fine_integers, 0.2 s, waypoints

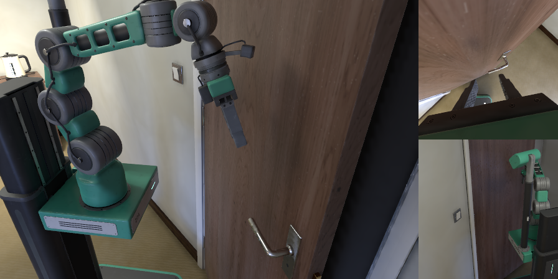R 482 -99 1250, 37 -8 -93, 21 -96 16, 53. Camera 490 -664 1550, -11 87 -48, 99 13 0
48238,-9894,124971,29449,3549,5535,5257

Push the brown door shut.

50822,-13177,124892,28152,4811,7128,1257
